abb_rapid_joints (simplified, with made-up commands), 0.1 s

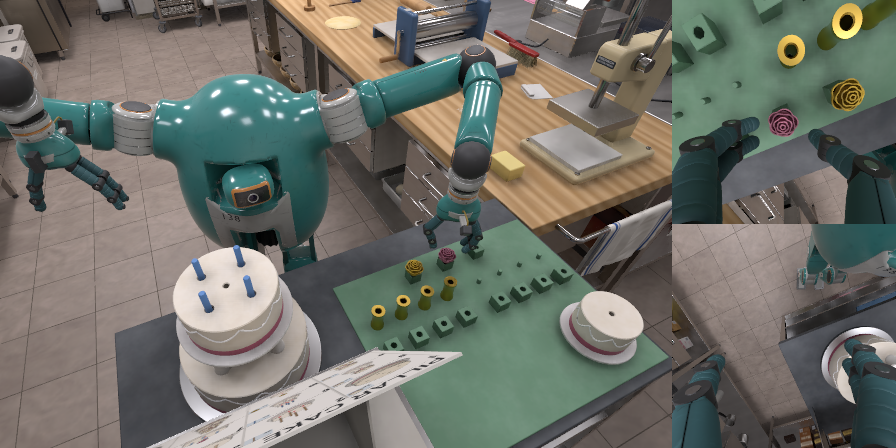R joints 107 96 -57 127 131 -107 -26, 260 -278 297, 0 0 -100, 0 100 0, 126, tips 0 -75 146, 12 74 147, -12 74 147. L joints 107 124 -108 129 -82 79 -76, 252 460 92, 0 0 -100, -15 -99 0, 53, tips 0 36 146, 12 -35 147, -12 -35 147. Torso joints 487. Base. Camera 854 168 786, -71 4 -71, 8 100 -2
T_ROB_R: MoveAbsJ [107.4,95.7,-56.5,127.0,130.5,-106.9,-25.8], v10, fine, tool0;
T_ROB_R: g_MoveTo 126.1;
T_ROB_R: Set_thumb [0.0,-74.9,145.6];
T_ROB_R: Set_index [11.5,73.6,146.7];
T_ROB_R: Set_middle [-11.5,73.6,146.7];
T_ROB_L: MoveAbsJ [107.5,124.2,-107.9,129.1,-81.6,79.3,-75.8], v10, fine, tool0;
T_ROB_L: g_MoveTo 53.5;
T_ROB_L: Set_thumb [0.0,35.8,145.9];
T_ROB_L: Set_index [11.5,-34.7,147.0];
T_ROB_L: Set_middle [-11.5,-34.9,146.9];
Set_torso [486.8];
Set_base [0.0,0.0,0.0];

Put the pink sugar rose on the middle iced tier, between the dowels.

T_ROB_R: MoveAbsJ [107.4,95.7,-56.5,127.0,130.6,-106.9,-25.7], v10, fine, tool0;
T_ROB_L: MoveAbsJ [107.3,124.1,-108.0,129.2,-81.9,79.0,-75.6], v20, fine, tool0;
T_ROB_L: g_MoveTo 53.9;
T_ROB_L: Set_thumb [0.0,36.0,145.9];
T_ROB_L: Set_index [11.5,-35.1,147.0];
T_ROB_L: Set_middle [-11.5,-35.3,146.9];
